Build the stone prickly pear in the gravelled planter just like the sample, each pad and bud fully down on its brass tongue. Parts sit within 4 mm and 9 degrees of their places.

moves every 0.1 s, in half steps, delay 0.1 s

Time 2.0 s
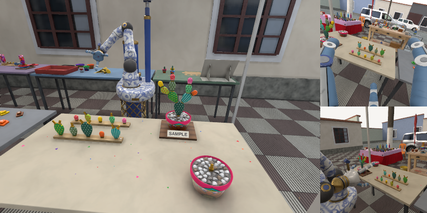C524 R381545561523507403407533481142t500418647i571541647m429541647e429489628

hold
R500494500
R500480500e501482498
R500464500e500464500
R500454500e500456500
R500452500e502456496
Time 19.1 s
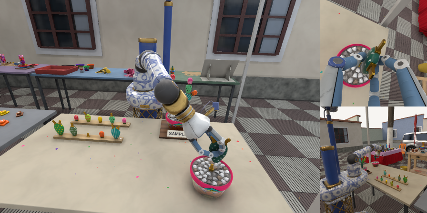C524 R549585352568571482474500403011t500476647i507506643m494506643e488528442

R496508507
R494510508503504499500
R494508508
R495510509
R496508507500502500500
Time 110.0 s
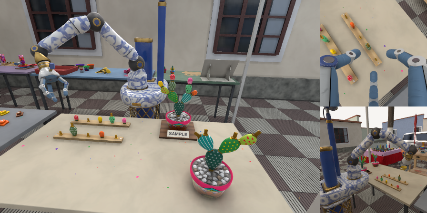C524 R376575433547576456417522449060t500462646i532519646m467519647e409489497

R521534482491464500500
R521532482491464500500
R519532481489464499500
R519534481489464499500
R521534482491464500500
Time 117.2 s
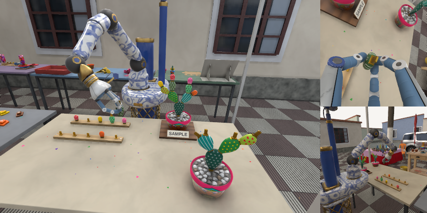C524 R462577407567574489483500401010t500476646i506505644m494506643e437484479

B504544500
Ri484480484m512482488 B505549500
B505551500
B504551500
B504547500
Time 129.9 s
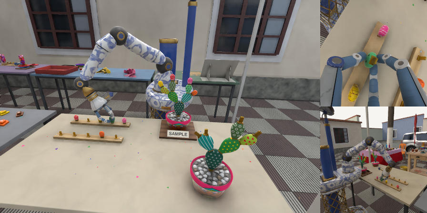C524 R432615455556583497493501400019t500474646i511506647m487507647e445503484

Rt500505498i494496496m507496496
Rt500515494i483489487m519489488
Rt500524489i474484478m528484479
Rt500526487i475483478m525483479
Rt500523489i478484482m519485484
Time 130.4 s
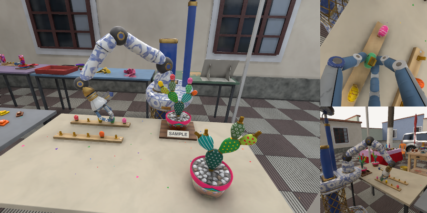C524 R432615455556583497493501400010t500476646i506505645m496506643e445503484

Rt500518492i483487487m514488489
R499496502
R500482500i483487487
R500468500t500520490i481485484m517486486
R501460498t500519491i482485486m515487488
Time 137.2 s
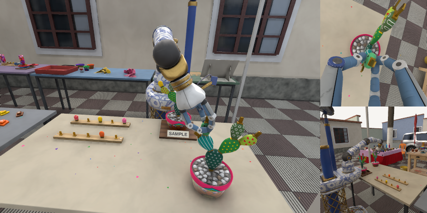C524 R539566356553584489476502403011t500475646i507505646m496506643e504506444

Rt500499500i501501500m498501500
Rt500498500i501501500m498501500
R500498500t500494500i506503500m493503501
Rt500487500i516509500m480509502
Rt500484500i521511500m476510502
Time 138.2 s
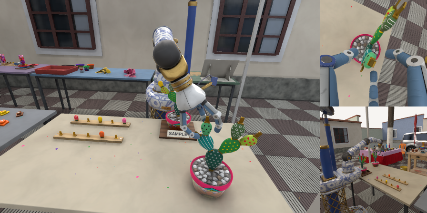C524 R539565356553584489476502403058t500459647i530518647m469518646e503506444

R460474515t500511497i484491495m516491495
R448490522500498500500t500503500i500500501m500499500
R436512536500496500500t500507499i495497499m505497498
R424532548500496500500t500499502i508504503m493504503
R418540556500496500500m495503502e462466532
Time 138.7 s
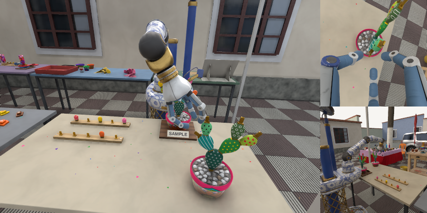C524 R525563363553584489478502403039t500469645i523513645m477513645e495497451

R417542558501496498500i506503501e463472530
R417542558500496500500
R416542560502494501500m499501500
R419540563502494501500
R422540565
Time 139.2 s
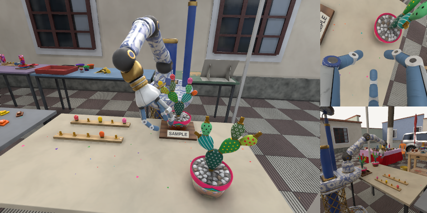C524 R502575379554584491482501402050t500467647i529516646m472516647e484491459

R427538570500496500500
R430538576
R433538580500496500500
R436536582500494500500
R441534584
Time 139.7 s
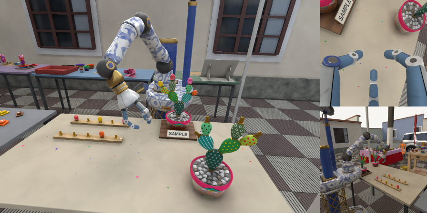C524 R483586399555583492485500401050t500467647i529516646m472517647e474488468

R445532586503496499500
R448532590503496499500
R447532592502496501500
R449532591500496500500
R449532591500496500500
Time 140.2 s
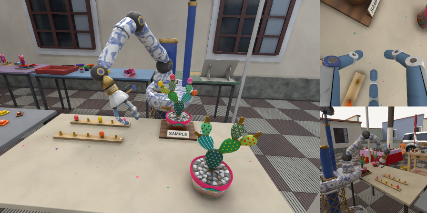C524 R468595424555583493488500401050t500467647i529516646m472517647e466486477

R448532590502496501500
R448530590503496499500
R454528582
R460526571500496500500
R469520554
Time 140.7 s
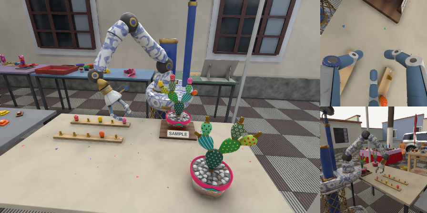C524 R454603447556582495491500400050t500467647i529516646m472517647e457488485

R478512536502498501500
R490506519
hold
hold
hold
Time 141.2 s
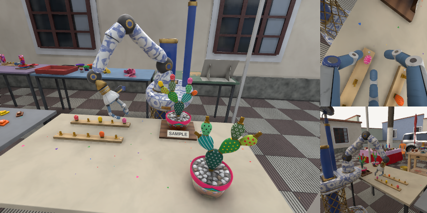C524 R451606454556583496492500400050t500467647i529516646m472517647e455489486

R498514499t500506500i496498500m505497500
R498532499
R496538498t500506500i496498500
R498534499t500506500i496498500m505497500
R500530500t500506500i496498500m505497500
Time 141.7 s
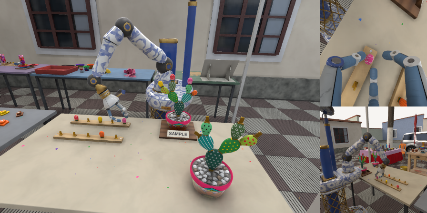C524 R450613454556582496492500400038t500474647i524514646m477514647e452494484

R500524500t500506500i496498500m505497500
R500514500t500506500i496498501m505497500
Rt500501500i496498501m505497500
Rt500500499i496497500m505497500
Ri495497500m505497500
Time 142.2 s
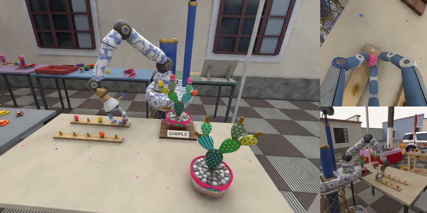C524 R450616454556583496492500400025t500478647i519511647m484509647e450496484

Ri495497499m505497499
Ri495497500m505497500
Ri495497500m505497500
Ri495497500m500500499
Ri495497500
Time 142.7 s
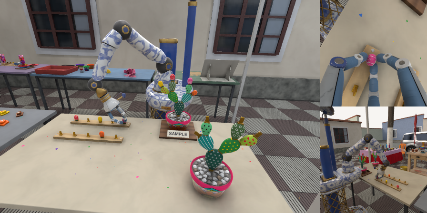C524 R450616454556583496492500400018t500477647i513507647m489507648e450496484

Rt500506498i493496496m509495496
Rt500516493i483490488m521488488
Rt500520491i479487484m524485484
Ri483487487
Rt500522489i485485487m523484482
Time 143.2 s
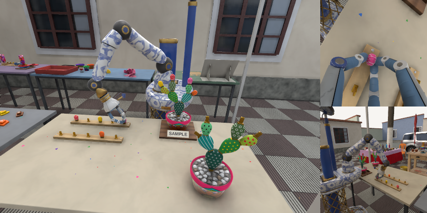C524 R450617454556583496492500400011t500479647i505507644m492506646e450496483

Rt500524487i483483485m525483479
Rt500526485i481481482m528481476
R502496501m527481476
R502482501i482481482
R502466501
R503458499
R505456496i483480483m526480477
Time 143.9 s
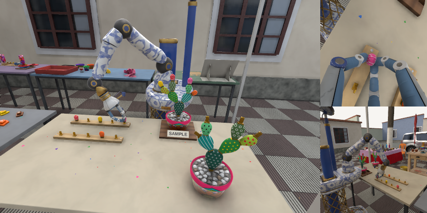C524 R450612454556583496492500400008t500479646i504506643m495506645e453492485

R513460484i485481485m521480480
R527464471
R541462454501502498500i486481486m519480481
R554458438501504498500
R563454429498506499500
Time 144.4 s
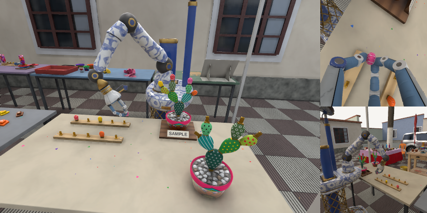C524 R457601446556583496491501400007t500478647i504505643m497505644e461485483

R565452428498506499500
R565450428499504497500i487481487m518479482
R565450426499504497500t500528484i488481487m517479482
R565450426499506497500
R566450427497506496500
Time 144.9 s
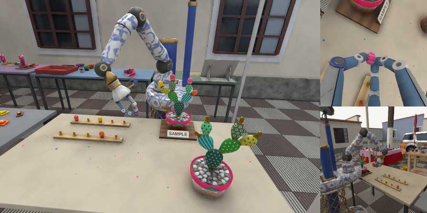C524 R475588426556582493487501401007t500478647i504505643m497505644e473480480

R565450428497504496500i489481488
R564452427499504497500i490481488m516479483
R565452426498506499500
R566450427496506498500
R565450428497504496500t500529483i491481488m515478483
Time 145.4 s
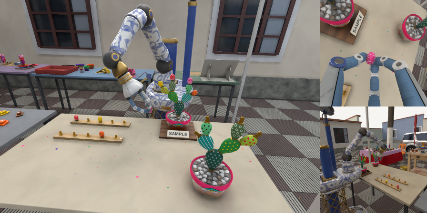C524 R493574405557581490482500402007t500477647i505505643m497505644e482479476

R564452427499504497500
R566452427498506499500i492481489m514478484
R566450427498506499500
R565450428497506496500
R565452428i493481490m512478484
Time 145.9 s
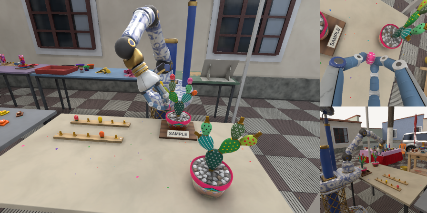C524 R511560385558581488478501402007t500477647i505504643m497504644e489482468

R564450427498504499500
R565450428498506499500
R565452428497506496500
R562456431497506496500
R554472441t500530482i494481491m511478485
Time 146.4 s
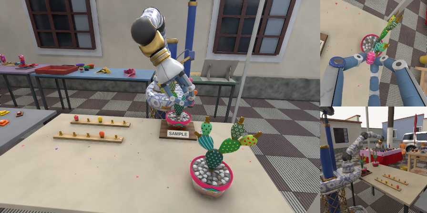C524 R529547365559580485474501403007t500477647i505504644m497504644e497492455

R543488453498504499500
R526510473
R510524490
R502516496
R498504499498500499500
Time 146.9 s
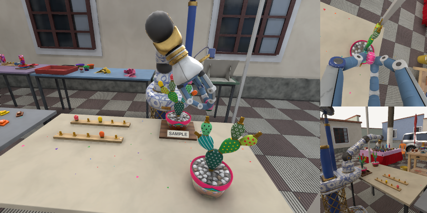C524 R537548357559579483472501404007t500477646i505504644m497504644e501499449

R499500502
hold
R500500500
hold
hold
R500500500501506498500
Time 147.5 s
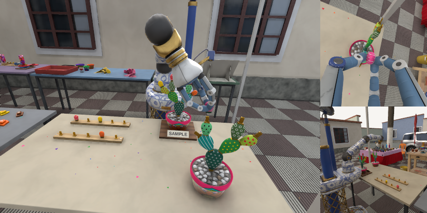C524 R537548357559579483472500404007t500477646i505504644m497504644e500499449

R497504501504514497500
R496504503505516496500
R497504501503514495500t500531482i493481490m511478486
R497506501503514495500
R497504501504514497500
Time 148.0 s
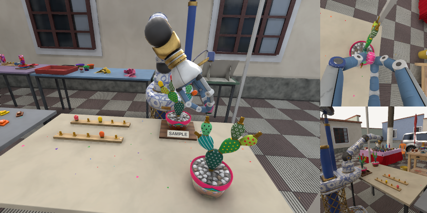C524 R537549357559577478461504408007t500477646i505504644m497504644e500495452

R497504501503510499500
R500508500
R500510500
R502508501
R502508501
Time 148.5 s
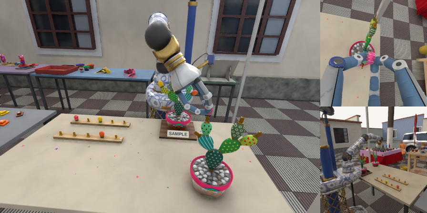C524 R537551357559577476456506411007t500477646i505504644m497504645e500494453

R500508500
R500506500
hold
hold
hold
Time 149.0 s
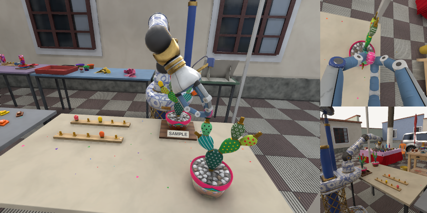C524 R537553357559577476456506411007t500477646i505504644m497504645e500494453

R500506500
R500512500
R500512500
R500510500
R500510500
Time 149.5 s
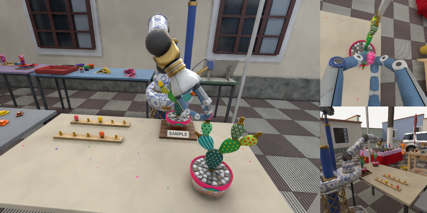C524 R537555357559577476456506411007t500477646i505504644m497504645e499494452

R500508500
hold
hold
Rt500517493i495492496m507490494
R500498500t500501500i499500500m501500500
Rt500499500i501500500m499500500
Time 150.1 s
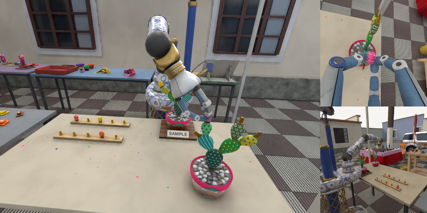C524 R537556357559577476456506411008t500477646i506505644m497505645e499494452

Rt500498500i502500500m499500500
Rt500499499i502500499m498500499
Rt500498499i502500499m498501499
Rt500492500i512506501m488506501
Rt500485500i520510502m479511501
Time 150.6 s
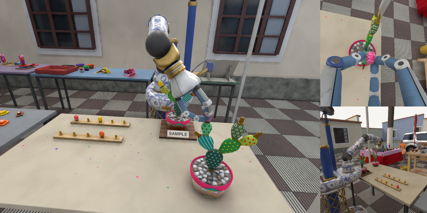C524 R537556357559577476456506411018t500472646i510507644m492507645e499494452

Rt500484500i522512502m476512501
Rt500491500m482509501
Rt500498500
R499494502t500504500i499499500m500499500
R491476504t500509500
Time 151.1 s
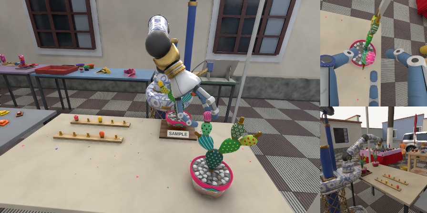C524 R537556357559577476456506411060t500459646i531518646m468518647e499494453

R482462508t500505500m503498500
R469472515502498505500t500505500
R453490525502496513500t500502500i497498500m503498500
R436512536505494521500t500506499i492495498m509495498
R424526545504494527500t500501500i498499500m502499500
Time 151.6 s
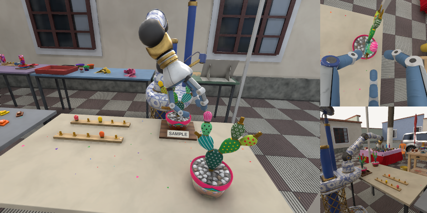C524 R526552362552583479457503410046t500467646i526515646m474515646e497490457

R416530551504494531500i503502501m497502501
R413526553504492534500i505503501m495503501
R411524552504494536500
R411524552503494538500
R410522554503494538500
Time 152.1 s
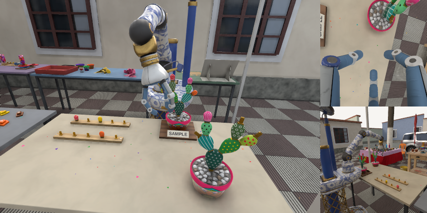C524 R502560377525595483464493407050t500467646i528517646m472516647e497481466

R410522554501494537500
R410522554501494537500
R410522554503494538500
R413522553503494538500
R413524553501496537500
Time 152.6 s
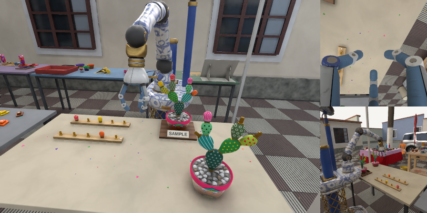C524 R476566392493598484474483405050t500467646i529517646m471517647e499474475

R413526553501496537500
R414532551504494536500
R417540549507494533500
R420550548509494530500
R425560544512494524500
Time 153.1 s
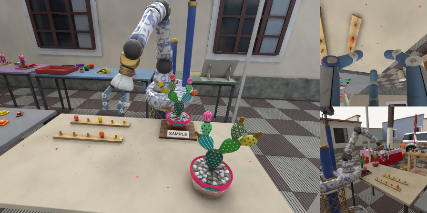C524 R452577406465593486485480403050t500467646i529517646m471517647e501473477

R429568539514494521500
R434578535517496518500
R442582532519496515500
R453578525517496511500
R463570519514498508500
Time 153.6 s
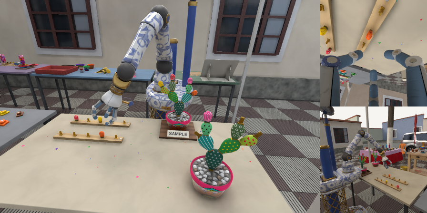C524 R435597416452588499491494401050t500467646i529517646m471517647e499483463

R475552514512498504500
R484532509508498502500
R493514505
R497504501
hold
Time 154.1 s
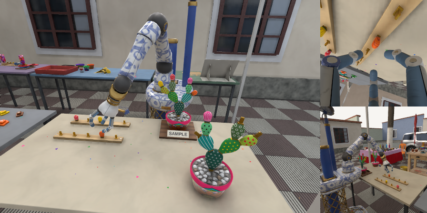C524 R430605418450587503493500400050t500467646i529517646m471517647e497489457

hold
R502518501t500503500i497498500m503498500
R502536501502500501500t500504500i496498500m504498500
R502542501t500504500i496498500m504498500
R502538501t500504500i496498500m504498500
R500534500t500504500i496498500m504497500
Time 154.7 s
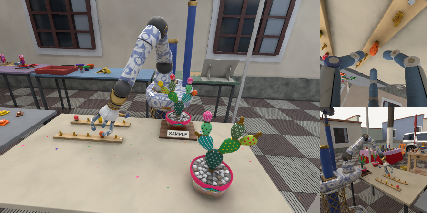C524 R431613419450587504492501400042t500471646i525515646m475515647e497495452

R500528500t500504500i496497500m504497500
R500516500t500504500i496497500m504497500
Rt500504500i496497500m504498500
Rt500504500i496498500m505498500
Rt500504500i496498500m505498500
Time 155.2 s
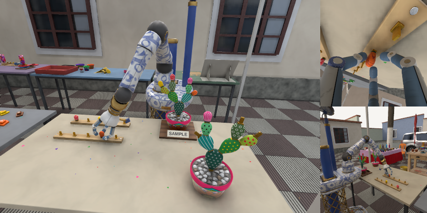C524 R431617419450587504493501400029t500477646i519511647m481511647e498498450

Rt500499500i496498500m505498500
Ri496498500m504497500
Ri496498500m504497500
Ri496497500m504497500
Ri496497500m505497500
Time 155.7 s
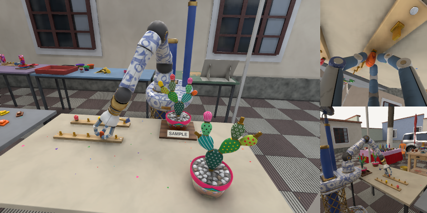C524 R431617419450587504493501400020t500476647i514508647m487507647e497498450

Ri495497500m505497500
Rt500501500i499499499m502499499
Rt500511496i488493493m513493492
Rt500520491i477487483m523486482
Rt500526487i471483476m529482475
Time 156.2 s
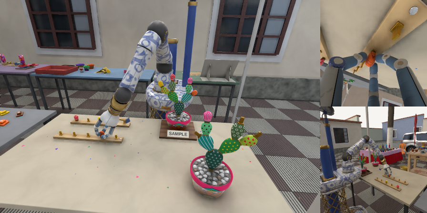C524 R431617419450587504493500400013t500478646i510506646m492506646e497498450

Rt500525486i474483478m523482479
Ri476483479m520482481
Ri477483480
hold
R502496501
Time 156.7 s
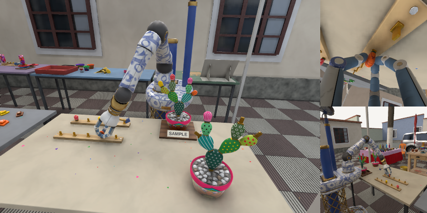C524 R431618419450587504493500400009t500478646i507506645m496506644e497498450

R502482501i477482480m519481482
R499468502
R502460501
R505460498498500499500i478481480m518480482
R516462491495500497500
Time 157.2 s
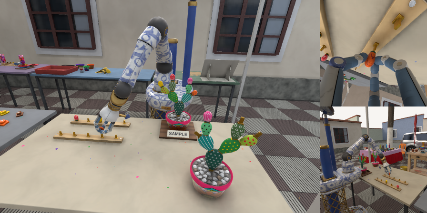C524 R431610418450587504493500400009t500478646i507505644m495505644e498492455

R531466480490500493500
R549468467484498487500
R565466460477498483500t500526486i479482481m517481483
R576462455474498481500
R581458450472498480500
